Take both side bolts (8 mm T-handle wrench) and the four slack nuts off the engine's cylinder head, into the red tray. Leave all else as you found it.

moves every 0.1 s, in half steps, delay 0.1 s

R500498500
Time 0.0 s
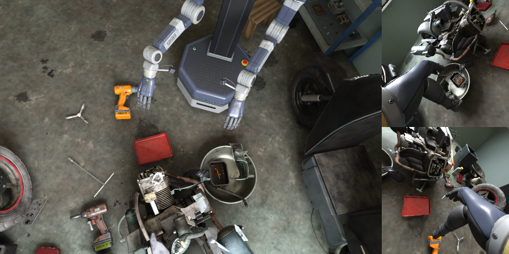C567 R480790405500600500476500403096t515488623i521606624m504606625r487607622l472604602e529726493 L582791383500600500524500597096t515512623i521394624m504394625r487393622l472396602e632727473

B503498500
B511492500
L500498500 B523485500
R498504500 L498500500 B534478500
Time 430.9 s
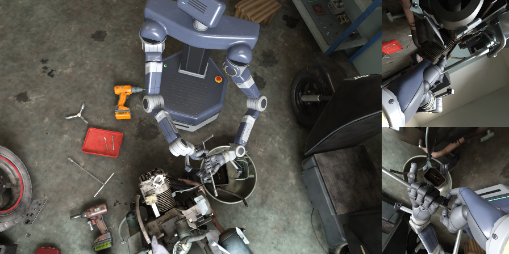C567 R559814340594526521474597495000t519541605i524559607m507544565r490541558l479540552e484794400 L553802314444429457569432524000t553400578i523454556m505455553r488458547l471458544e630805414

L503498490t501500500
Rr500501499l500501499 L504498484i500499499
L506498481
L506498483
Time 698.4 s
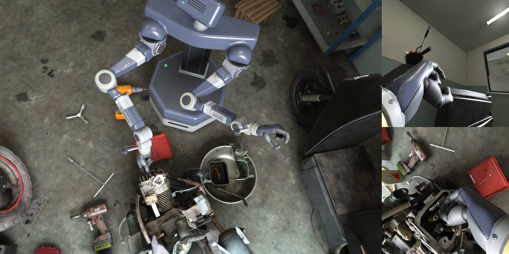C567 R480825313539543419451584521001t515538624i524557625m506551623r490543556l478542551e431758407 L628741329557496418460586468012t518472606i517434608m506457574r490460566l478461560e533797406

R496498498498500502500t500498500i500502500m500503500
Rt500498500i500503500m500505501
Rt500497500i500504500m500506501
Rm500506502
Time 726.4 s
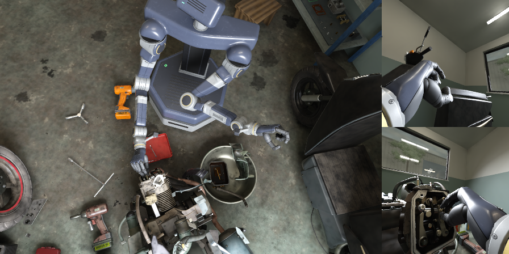C567 R479826313538543418469423445004t514537624i523557625m506554624r491540559l479540553e464821446 L628741329557496418460586468012t518472606i517434608m506457574r490460566l478461560e533797406

R502498500463456580500t504514495r500501498
R502498502461456582500t503515494i499492497l500501499
R502498500461456582500t503516494i498490496m500498499r500501499l500501499
R502498500461454584500t503512496i498490497m501500500r499501499
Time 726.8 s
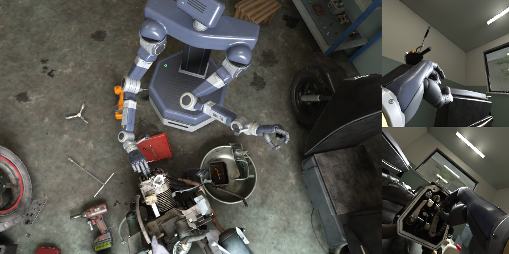C567 R479825313538543418534411470001t514538623i524558625m505551623r490541557l478541551e450813437 L628741329557496418460586468012t518472606i517434608m506457574r490460566l478461560e533797406

R502498500461454584500t503510497i498490497m501503502
R502500500461456584500t503512496i498489496r500502499
R504502500463458582500t503514495i497488495m500502501
R502502500463458582500m500501501
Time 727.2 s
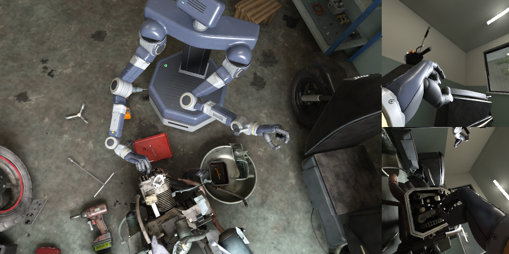C567 R479825313539542418584447513001t515539623i524558626m506551623r490543556l478542551e440800424 L628741329557496418460586468012t518472606i517434608m506457574r490460566l478461560e533797406

R502502500463456582500t503515495i497487496
R500502500463456584500i498487496
R500504500461458584500
R500504500461458582500
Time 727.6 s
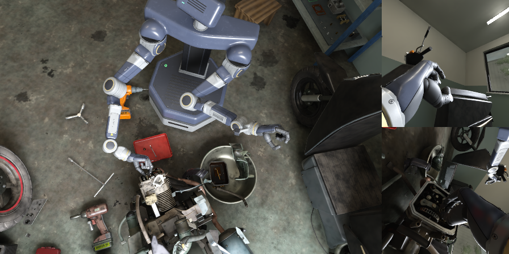C567 R479824313540543419586513549001t515539623i524559626m506551624r490543556l478542551e435786415 L628741329557496418460586468012t518472606i517434608m506457574r490460566l478461560e533797406

R500504500461458582500
R498504500461458584500
R496504500461460582500
R496504498461460582500
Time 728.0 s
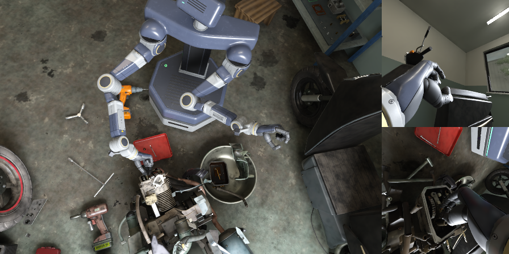C567 R480824313540543419541571558001t514539624i524558626m506551624r490543556l478542551e431774412 L628741329557496418460586468012t518472606i517434608m506457574r490460566l478461560e533797406

R496504498459458582500
R494502497459458582500
R494502497459458582500
R494500495461462576500t503512496i498491497
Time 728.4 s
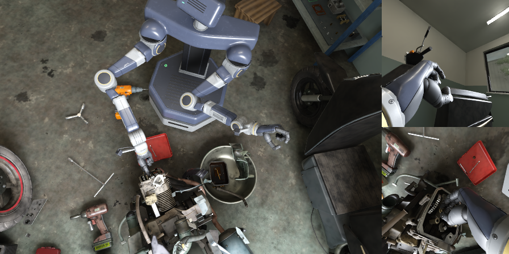C567 R480825314540543419473590535001t514538624i524558626m506550624r490543556l478542551e430760408 L628741329557496418460586468012t518472606i517434608m506457574r490460566l478461560e533797406

R494498495475476548500t501504499i499497499m500501500
Rt500499500i500501500
Rt500498500i500502500m500503500
Rt500498500i500503500m500505501
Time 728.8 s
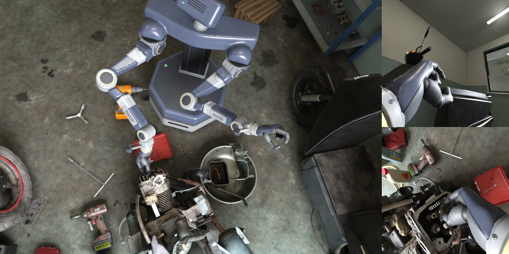C567 R480825314539543419444581516003t514536624i524559626m505550623r490543556l478542551e432753405 L628741329557496418460586468012t518472606i517434608m506457574r490460566l478461560e533797406

Rt500497500i500504500m500506501
Rt501495500i500504500m501512502r500498504l500499504
R496496498t501497500i500502499m501513502r500499503l500499503
Ri500501500m501510502r500498506l501498506
